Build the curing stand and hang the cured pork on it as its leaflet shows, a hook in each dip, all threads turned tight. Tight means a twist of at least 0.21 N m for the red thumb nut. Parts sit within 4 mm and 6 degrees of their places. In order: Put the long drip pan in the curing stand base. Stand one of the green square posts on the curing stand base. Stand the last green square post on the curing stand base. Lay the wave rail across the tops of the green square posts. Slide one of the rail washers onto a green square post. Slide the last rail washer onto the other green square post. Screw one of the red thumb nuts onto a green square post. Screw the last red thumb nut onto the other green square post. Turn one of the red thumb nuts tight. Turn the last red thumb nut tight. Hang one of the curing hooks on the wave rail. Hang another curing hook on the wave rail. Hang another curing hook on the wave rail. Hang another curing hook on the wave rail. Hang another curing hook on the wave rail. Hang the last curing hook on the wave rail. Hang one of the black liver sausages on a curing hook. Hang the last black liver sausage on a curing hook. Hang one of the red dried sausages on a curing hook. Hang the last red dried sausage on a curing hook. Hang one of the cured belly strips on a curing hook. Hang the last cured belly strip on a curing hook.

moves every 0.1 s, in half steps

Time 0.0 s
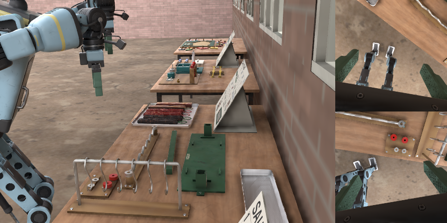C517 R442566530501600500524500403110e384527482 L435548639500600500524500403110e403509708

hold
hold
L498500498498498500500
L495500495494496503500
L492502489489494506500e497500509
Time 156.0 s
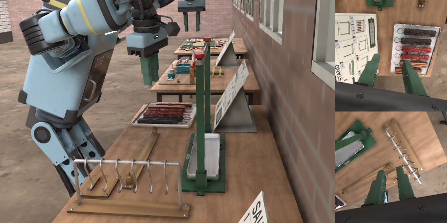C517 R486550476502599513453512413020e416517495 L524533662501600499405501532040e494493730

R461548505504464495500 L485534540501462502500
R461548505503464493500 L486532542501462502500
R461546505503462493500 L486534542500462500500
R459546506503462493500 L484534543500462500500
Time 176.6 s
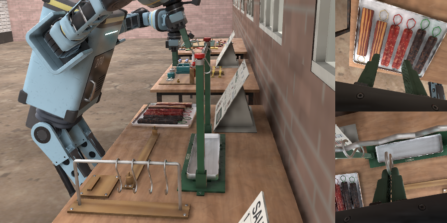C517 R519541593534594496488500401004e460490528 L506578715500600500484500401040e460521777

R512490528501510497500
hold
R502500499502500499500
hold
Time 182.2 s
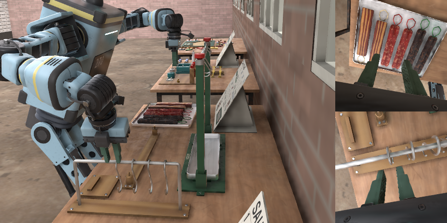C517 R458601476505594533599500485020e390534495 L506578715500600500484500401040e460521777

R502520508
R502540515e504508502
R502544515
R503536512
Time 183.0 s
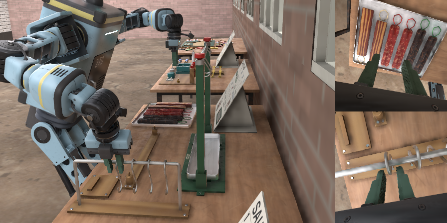C517 R459611480505594533599500485020e391534495 L506578715500600500484500401040e460521777

hold
hold
hold
R501496497
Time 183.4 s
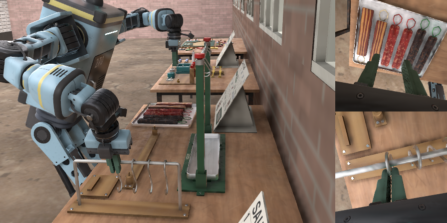C517 R459611480505594533599500485004e391534495 L506578715500600500484500401040e460521777

R500482496
R499466491
R498452482
R498446473500498500500
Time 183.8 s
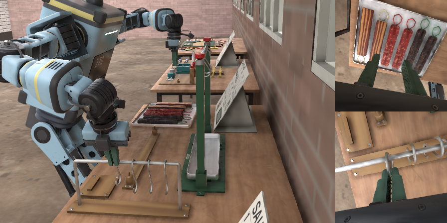C517 R459603477505594533599500484004e390534495 L506578715500600500484500401040e460521777

R499446468500500500500
R499452468
R499470479
hold
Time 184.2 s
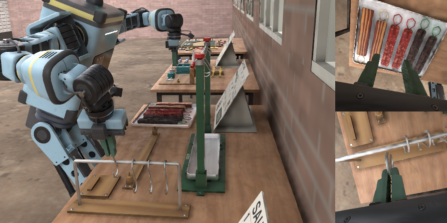C517 R458595472505594533599500484004e391534495 L506578715500600500484500401040e460521777

hold
hold
hold
R510476496498508501500
R520452495497516502500
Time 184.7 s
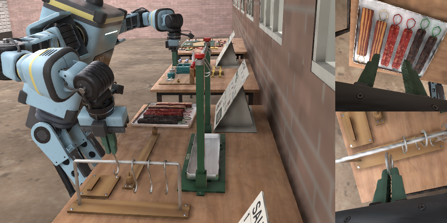C517 R460591471506594532598500480004e391533495 L506578715500600500484500401040e460521777

R535434500495524503500
R546426509495530503500
R550426524495534503500
R550430535495536503500
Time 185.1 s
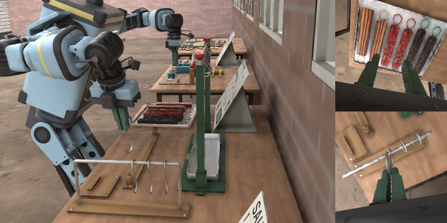C517 R469576474511596526591501458004e394531494 L506578715500600500484500401040e460521777

R546438552495536503500
R545448569497534502500
R541460583498532501500
R538468592498530501500
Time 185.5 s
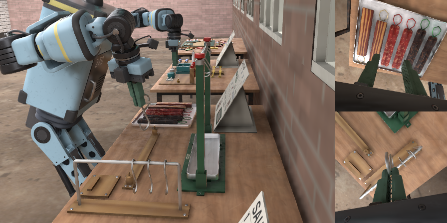C517 R478566487515597520579500439004e396529494 L506578715500600500484500401040e460521777

R534474594499528503500
R533476595500528500500
R534476594500528500500
R534474594500528500500
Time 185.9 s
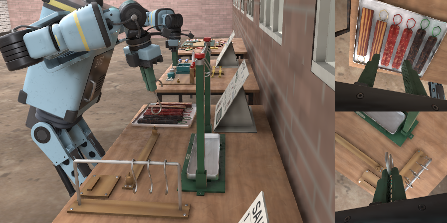C517 R487560510519597515563499422004e401527494 L506578715500600500484500401040e460521777

R536472593500530500500
R534474594499530498500e549468503 Le501500502
R535474591501530497500e554462507 Le501500502
R538474592501530497500e561460512
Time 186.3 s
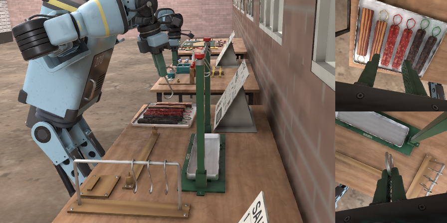C517 R495554530524597509544498410004e412520494 L506578715500600500484500401040e460521777

R536478593502532499500e569460516 Le498498501
R537472590501532497500e572456522
R539470591501532494500e573452528
R539474591501532494500e576450536
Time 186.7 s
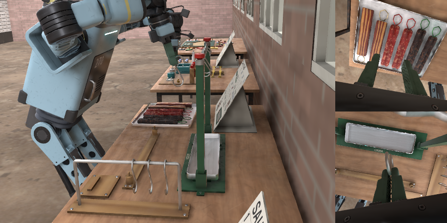C517 R504548550528596504521498402004e428511499 L506578715500600500484500401040e460521777

R539474591501532494500
R539472591501532494500
R541474590503534493500
R540476584503532493500
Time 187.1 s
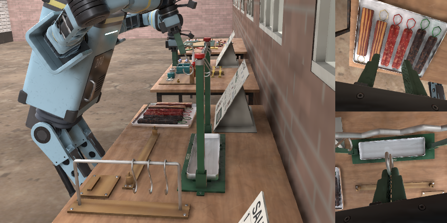C517 R513543569532595498497499400004e445500509 L506578715500600500484500401040e460521777

R531480570503526493500e552462555
R522484552501520494500
R511490526
R504496507
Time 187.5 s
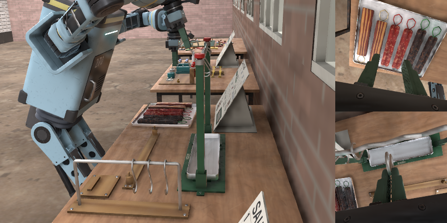C517 R517540579534594494485499401004e454494519 L506578715500600500484500401040e460521777

R502500499502500499500
hold
R502500499
R515508498500498500500
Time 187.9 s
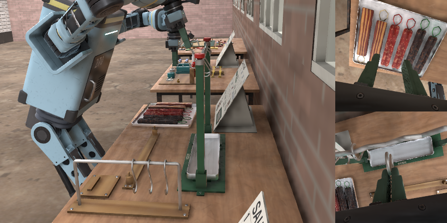C517 R518540579535594495485500401004e454495518 L506578715500600500484500401040e460521777

R529516494500496500500
R534522493500496500500
R532524495502496499500
R524528497
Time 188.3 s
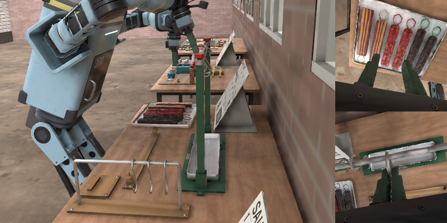C517 R524544577535594496488501401004e456498519 L506578715500600500484500401040e460521777

R515528498
R512528500
R507526500e504502502
R503516501
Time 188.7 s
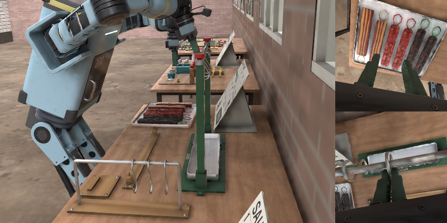C517 R527551577535594497488501401004e458500519 L506577715500600500484500401040e460521777

hold
hold
hold
R500498500500500500516
hold
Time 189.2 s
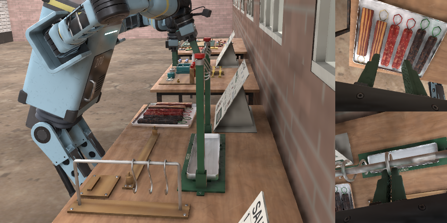C517 R527551577535594497488501401005e458500519 L506578715500600500484500401040e460521777

hold
hold
R496498498
R475488497500496500500
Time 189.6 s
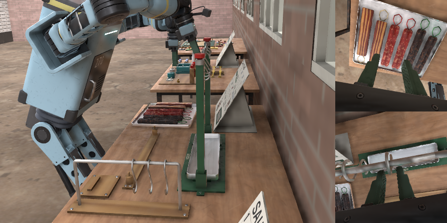C517 R526551577535594497488501401020e458500519 L506578715500600500484500401040e460521777

R452480490498492501500
R443494460498482504500
R445518430497472507500
R451532413498466508500
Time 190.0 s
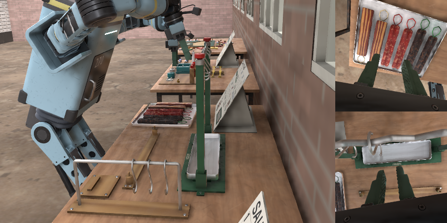C517 R515550569533594499501499400020e448503510 L506578715500600500484500401040e460521777

R456538410500462507500
R460538412499462506500e418544450
R460538412499462506500
R460538412499462506500
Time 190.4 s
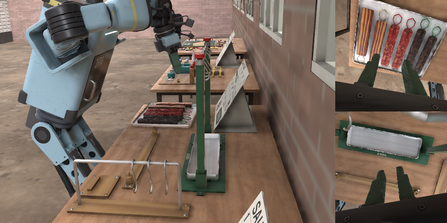C517 R506558550528596507529499404020e430513499 L506578715500600500484500401040e460521777

R461538409499464506500
R461538409499464503500
R461538409499462503500
R459538410501462502500
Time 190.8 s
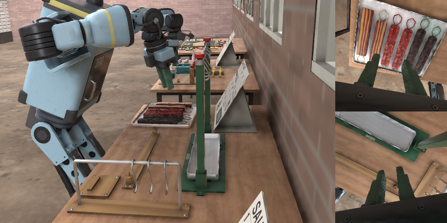C517 R497566530522596514554500416020e413523494 L506578715500600500484500401040e460521777

R459536410501462502500
R461536409500462500500
R461538409502462499500
R461538409502462499500
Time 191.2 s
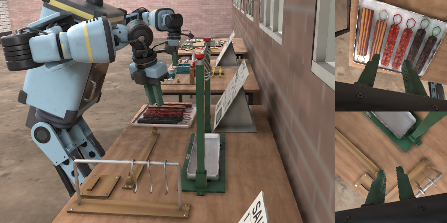C517 R487575510517596521576501434020e401528494 L506578715500600500484500401040e460521777

R461538409502462499500
R462538411503462498500
R461538409503462498500
R461536409502462496500
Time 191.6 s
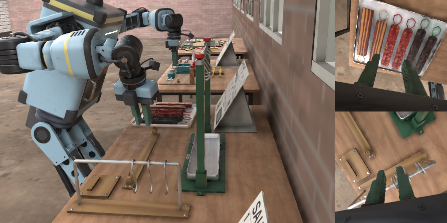C517 R478583491511596528591502458020e397530494 L506578715500600500484500401040e460521777

R460540412504464495500
R466552425504466495500
R473564444502472496500
R484566474502482499500
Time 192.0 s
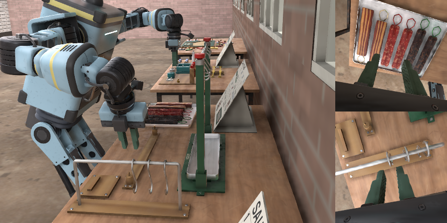C517 R470594475506594533598500482020e400530494 L506578715500600500484500401040e460521777

R494556499500492500500
R501532506
R499510503499500498500
hold
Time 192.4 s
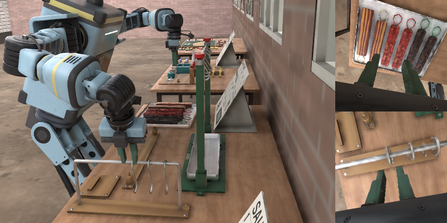C517 R470602475505594533599500486020e402531494 L506578715500600500484500401040e460521777

R500500500
hold
hold
hold
R502500499
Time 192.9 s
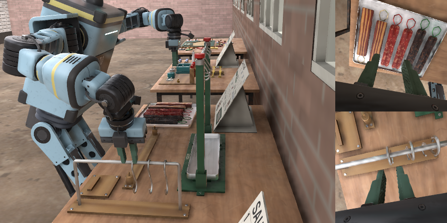C517 R470602475505594533599500485020e402531494 L506578715500600500484500401040e460521777

hold
hold
hold
R501520509
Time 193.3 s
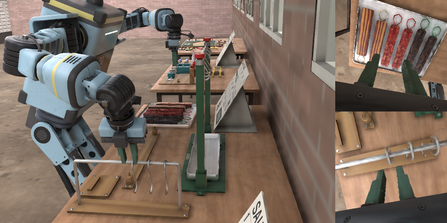C517 R470602475505594533599500485020e402531494 L506578715500600500484500401040e460521777

R502538515500498500500
R503544517
R504538514
R501522509
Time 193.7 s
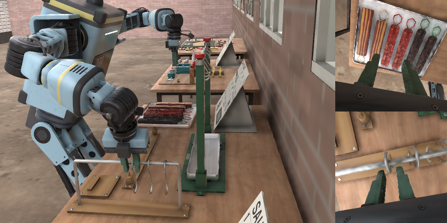C517 R471611478505594533599500487020e404532494 L506578715500600500484500401040e460521777

hold
R499500498
R500500500500500500480
R500500500
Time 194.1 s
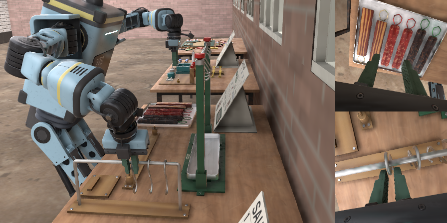C517 R470611478505594533599500487006e404532494 L506578715500600500484500401040e460521777

hold
hold
R500498500
R500482496
R499464491
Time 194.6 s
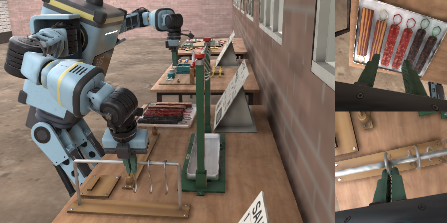C517 R470609478505594533599500486004e403532494 L506578715500600500484500401040e460521777

R498452482
R499448475
R499448468
R498452466499502503500
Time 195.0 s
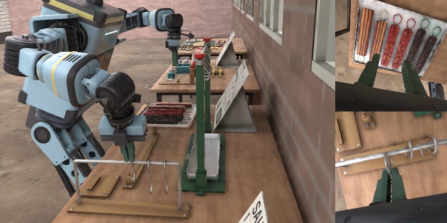C517 R470600474505594533599500486004e402531494 L506578715500600500484500401040e460521777

R499470479
R500490493500500500500
hold
hold
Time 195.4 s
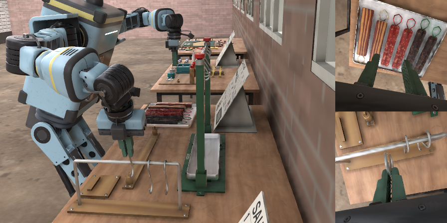C517 R470595470504594533599500485004e403530494 L506578715500600500484500401040e460521777

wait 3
R498500501
hold
R500500500
hold
hold
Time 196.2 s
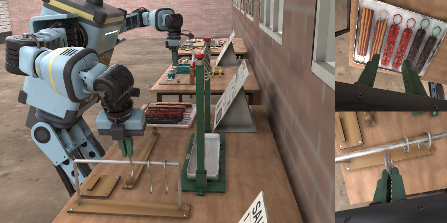C517 R469595470504594533599500485004e403530494 L506578715500600500484500401040e460521777

R507478496498508501500
R516456492497516502500
R527444495495524503500
R535440504495532503500
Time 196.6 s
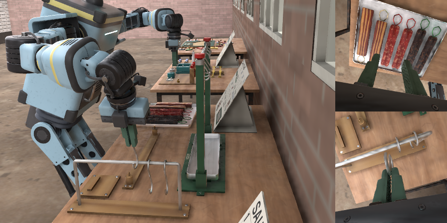C517 R474586469507595530596501472004e404529494 L506578715500600500484500401040e460521777

R538440516495534503500
R537442526495534503500
R535446542497536502500
R533450555497536502500
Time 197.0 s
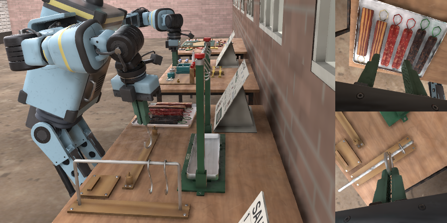C517 R482573476513596523585501447004e404528494 L506578715500600500484500401040e460521777

R530456571497536502500
R529462585498534501500
R528466591498534501500
R527466594498534501500
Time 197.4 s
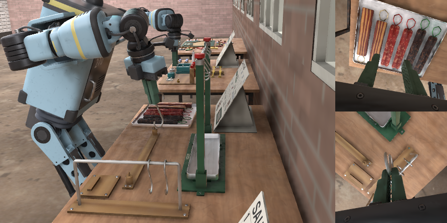C517 R489565494518597517568500427004e403527494 L506578715500600500484500401040e460521777

R527466594500534500500
R527468594500534500500
R529468593501534497500e530480503 Le501500502
R530466592501534497500e537476503 Le501500502
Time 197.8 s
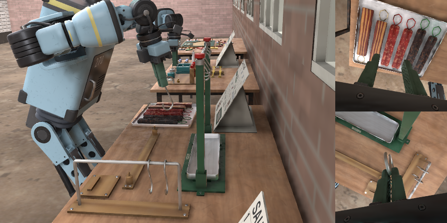C517 R494559511522597511551499414004e408525494 L506577715500600500484500401040e460521777

R530466592501536497500e547476504
R529470590501536497500e556476508
R534464590500534496500e561470512 Le501500502
R534466590502534496500e566464520
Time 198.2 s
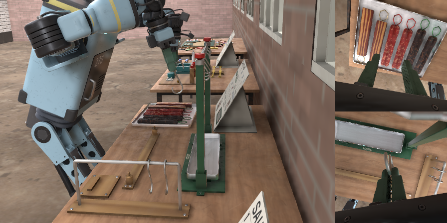C517 R503550534528596504524497403004e420519495 L506578715500600500484500401040e460521777

R534468590502536496500
R536466588501536494500
R537466587502536492500
R535470584503534493500
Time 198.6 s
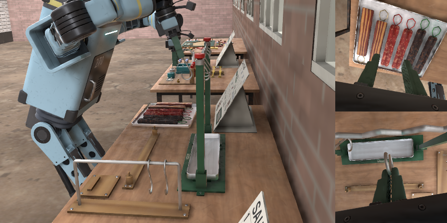C517 R510544550532595498500498400004e436511502 L506577715500600500484500401040e460522777

R528474569503526493500
R521480550501520494500e540470531
R511490526
R502496508502504499500
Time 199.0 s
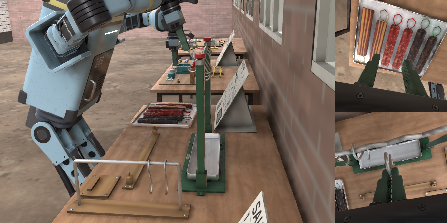C517 R515540562535594494485499401004e446505508 L506578715500600500484500401040e460521777

hold
hold
R517508497
R530518496500502500500
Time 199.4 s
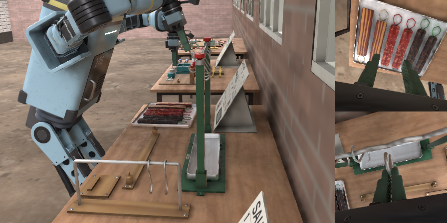C517 R517541561535594495484500401004e446505508 L506578715500600500484500401040e460521777

R535524495500504500500
R534524493
R523526495499502498500
R515528498
